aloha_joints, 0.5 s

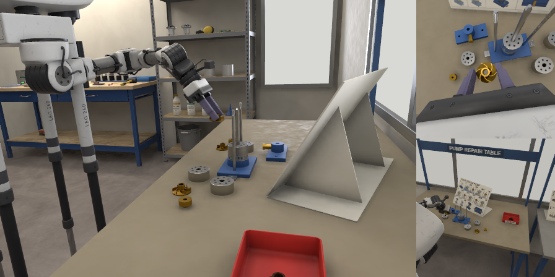R joints -105 95 86 128 -71 -66 131, 645 296 138, 54 20 -82, 35 -94 0, 45. Torso joints 650. Base. Camera 1200 -474 322, -59 76 -26, 80 60 -5
[-1.839, 1.655, 1.494, 2.226, -1.237, -1.146, 2.294, 0.41, 0.650, 0.000, 0.000, 0.000]

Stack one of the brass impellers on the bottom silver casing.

[-1.612, 1.783, 1.369, 2.061, -1.381, -1.244, 2.239, 0.31, 0.650, 0.000, 0.000, 0.000]
